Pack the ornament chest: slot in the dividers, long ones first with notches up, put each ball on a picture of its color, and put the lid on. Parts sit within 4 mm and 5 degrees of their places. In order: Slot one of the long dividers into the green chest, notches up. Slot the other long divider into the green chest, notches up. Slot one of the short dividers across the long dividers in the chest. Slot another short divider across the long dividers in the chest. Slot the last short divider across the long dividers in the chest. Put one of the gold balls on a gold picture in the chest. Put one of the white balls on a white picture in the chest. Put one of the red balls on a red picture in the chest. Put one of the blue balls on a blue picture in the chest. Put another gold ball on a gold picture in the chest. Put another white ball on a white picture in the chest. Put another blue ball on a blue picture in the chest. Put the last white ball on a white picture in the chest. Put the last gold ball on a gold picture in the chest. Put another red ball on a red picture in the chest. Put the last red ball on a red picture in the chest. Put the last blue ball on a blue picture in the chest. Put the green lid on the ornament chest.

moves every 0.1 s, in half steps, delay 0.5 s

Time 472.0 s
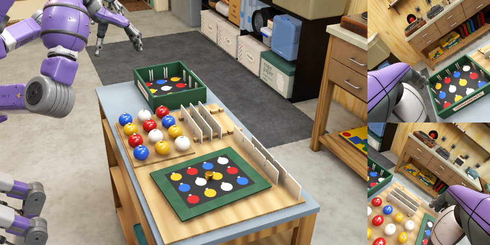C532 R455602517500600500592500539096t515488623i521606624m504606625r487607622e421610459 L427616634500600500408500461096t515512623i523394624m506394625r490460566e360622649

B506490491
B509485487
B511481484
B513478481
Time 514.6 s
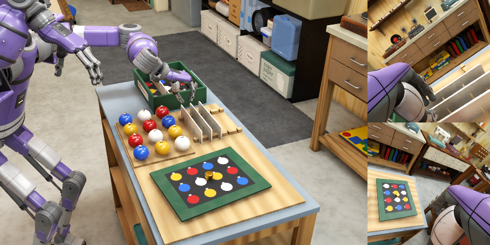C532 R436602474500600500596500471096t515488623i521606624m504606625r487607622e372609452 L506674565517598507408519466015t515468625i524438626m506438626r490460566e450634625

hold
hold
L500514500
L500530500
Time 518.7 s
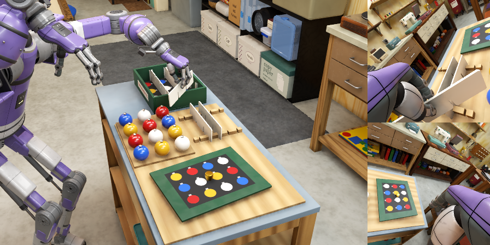C532 R436602474500600500596500471096t515488623i521606624m504606625r487607622e373610452 L499668594514599495414514548000t514460625i524446626m506445625r490457556e429630669

L488500551502538504500
L487500550501538503500
L487500550501540503500
L487504550502538501500e491492507
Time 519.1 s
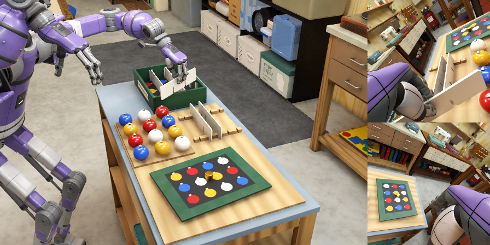C532 R436602474500600500596500471096t515488623i521606624m504606625r487607622e373610452 L496668603510599492427513568000t514460625i524446626m506445625r490457556e422629676

L488506548502532501500e492494505
L490510541502522501500
L492516530
L495510516500504500500
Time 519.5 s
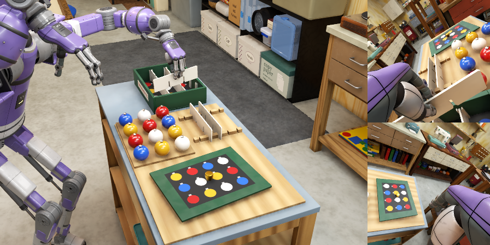C532 R436602474500600500596500471096t515488623i521606624m504606625r487607622e373610452 L493668614506599491448511585000t514460625i524446626m506445625r490457556e418629679

L499504506
hold
L500500500
L500500500
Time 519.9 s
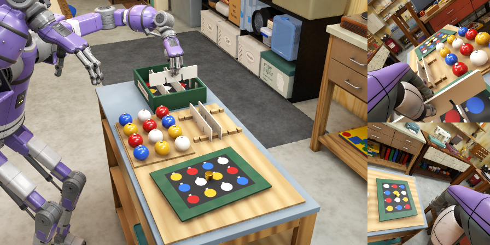C532 R436602474500600500596500471096t515488623i521606624m504606625r487607622e372609452 L491670622504599491463510592000t514460625i524446626m506445625r490457556e416629680

L499504502501498503500
L501508503502496504500
L501512503
L500512500
L500518500
L500522500
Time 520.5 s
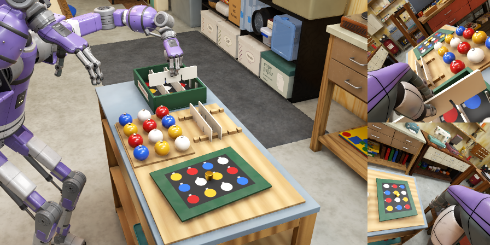C532 R436602474500600500596500471096t515488623i521606624m504606625r487607622e372609452 L491671623504599490463511592000t514460625i524446626m506445625r490457556e416629680

L500526500
L500524500
L500516500
hold
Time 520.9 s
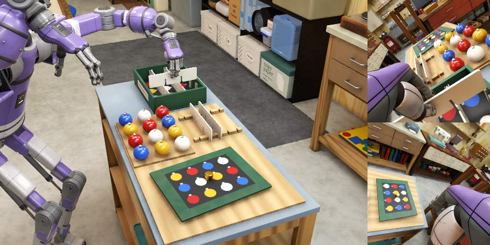C532 R436602474500600500596500471096t515488623i521606624m504606625r487607622e372609452 L491673624503600491462509592000t514460625i524446626m506445625r490457556e416630680

hold
hold
L500514500
L500530500
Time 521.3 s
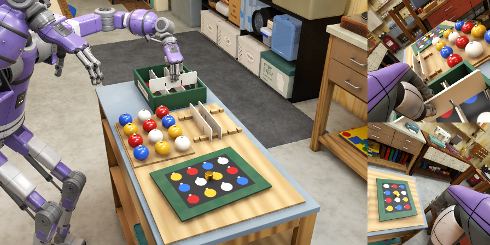C532 R436602474500600500596500471096t515488623i521606624m504606625r487607622e372609452 L491679624502600491462509592000t514460625i524446626m506445625r490457556e416631680

L500542500
L500544500
L500540500
L499530502
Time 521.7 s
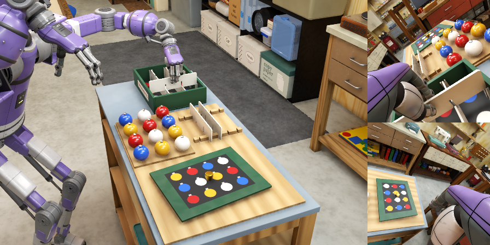C532 R436602474500600500596500471096t515488623i521606624m504606625r487607622e372609452 L491680624503600491462509592000t514460625i524446626m506445625r490457556e416631680

L499518502
L500510500
L500506500
hold
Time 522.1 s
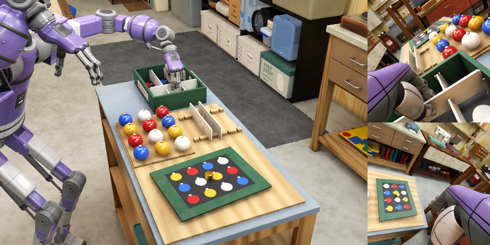C532 R436602474500600500596500471096t515488623i521606624m504606625r487607622e372609452 L491689623502600491462509592000t514460625i524445626m506445625r490457556e417633680

hold
L500500500t501494498i499504499m500503499
Lt500501500i500501500m500501500
Li500499500m500499500
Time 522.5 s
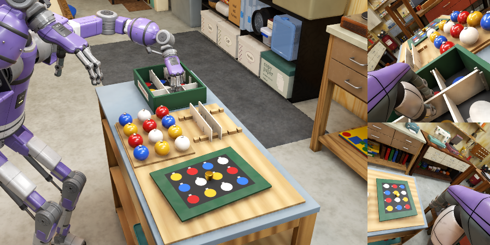C532 R436602474500600500596500471096t515488623i521606624m504606625r487607622e372609452 L491691623503600491462509592000t514459625i524445626m506445625r490457556e417634679

Lt500501500i500498500m500498500
L499500502t500501500i500497500m500497500
Lt500503500i500497500m500497500
Lt500507500i500494500m500494500r500501504
L501488498i500496500m500496500r500502506
L501470498t501504500m500498500r500503507
L500454500r500501505
L500446500r500500504
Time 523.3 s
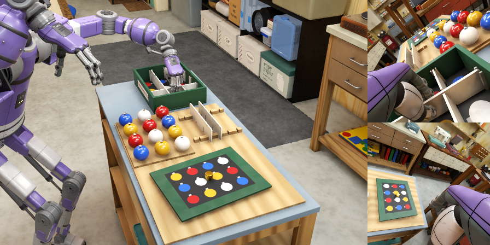C532 R436602474500600500596500471096t515488623i521606624m504606625r487607622e372609452 L491691624502600491462509592006t514462625i524442626m506441626r490457556e417634679

L504448493500496500500
L507450484500490500500
L513460470500480500500r500500501
L516474461499470497500e507488497
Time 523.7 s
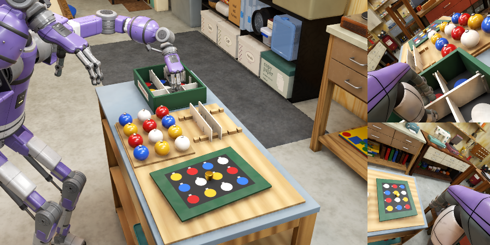C532 R436602474500600500596500471096t515488623i521606624m504606625r487607622e372609452 L491686623503600491462509592015t515468625i524438626m506438626r490460563e416633680

L519486453499466497500
L520492451499464497500
L521498449499464497500
L521498449498464496500
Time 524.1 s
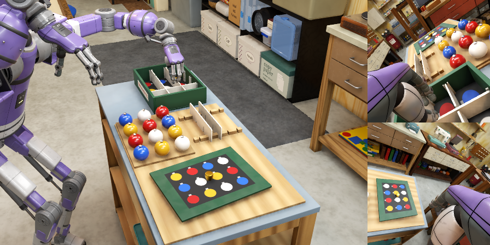C532 R436602474500600500596500471096t515488623i521606624m504606625r487607622e372609452 L493675619504600492452509587015t515468625i524438626m506438626r490460566e417631680

L521500449498462496500
L521500449498462496500
L521500449499464497500
L521500449499464497500
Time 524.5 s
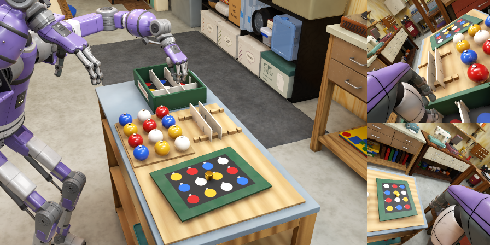C532 R436602474500600500596500471096t515488623i521606624m504606625r487607622e372609452 L497674610507599493434510575015t515468625i524438626m506438626r490460566e420629677

L522500451499462497500
L522500451499462497500e543500451
L522500448499462497500e544498445
L521500449499464495500
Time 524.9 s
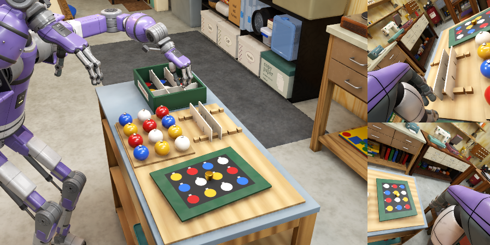C532 R436602474500600500596500471096t515488623i521606624m504606625r487607622e372609452 L501674600511599494417512554015t515468625i524438626m506438626r490460566e426630672

L521500449499464495500
L522500451499462497500
L522500451499462497500
L521500449499464497500
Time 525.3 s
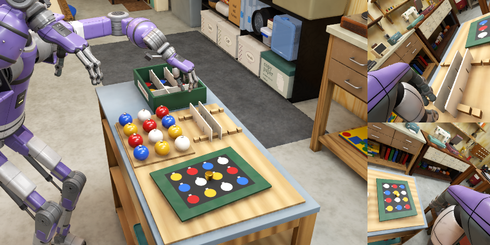C532 R436602474500600500596500471096t515488623i521606624m504606625r487607622e372609452 L506673589514599497406514530015t515468625i524438626m506438626r490460566e435630662

L522502448499464497500
L522506448499464497500
L521512449500464496500e521502410
L518522455500468496500e516504414
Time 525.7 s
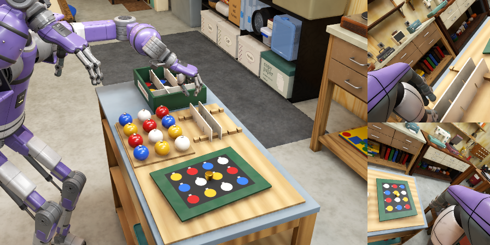C532 R436602474500600500596500471096t515488623i521606624m504606625r487607622e372609452 L511673579517599501401517504015t515468625i524438626m506438626r490460566e443632647

L513528466501476498500
L510532480501486498500
L505524491501494498500
hold
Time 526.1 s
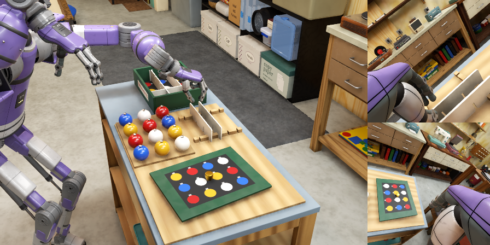C532 R436602474500600500596500471096t515488623i521606624m504606625r487607622e372609452 L515675568518598505404518478015t515468625i524438626m506438626r490460566e449633629

L500504500
hold
L500500500
L500506500498500499500
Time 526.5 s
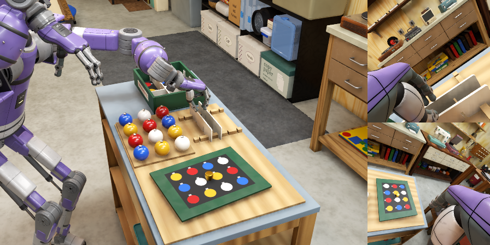C532 R436602474500600500596500471096t515488623i521606624m504606625r487607622e372609452 L517681563518598507408520466015t515468625i524438626m506438626r490460566e450636619

L500522500
L501536503
L500540500
L500536500
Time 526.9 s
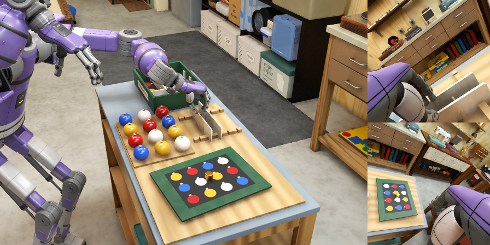C532 R436602474500600500596500471096t515488623i521606624m504606625r487607622e372609452 L517681563518598507408520466015t515468625i524438626m506438626r490460566e450636619

L500528500
L500520500
L500508500
hold
